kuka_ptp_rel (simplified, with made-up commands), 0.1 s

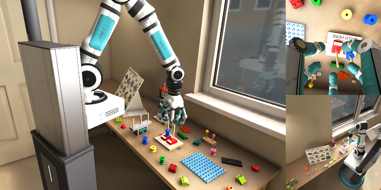R joints 39 17 132 1 31 -71, 359 -238 161, 1 1 -100, 86 52 1, 61, tips 0 -38 146, 36 -12 146, 23 31 146, -23 31 146, -36 -12 146. Torso joints 686. Base. Camera -378 -687 619, 71 62 -35, 66 -75 1

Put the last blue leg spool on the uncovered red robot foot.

PTP_REL {A1 2.95, A2 2.30, A3 -0.16, A4 -0.44, A5 -2.04, A6 -0.26}
GRIP(61.3)
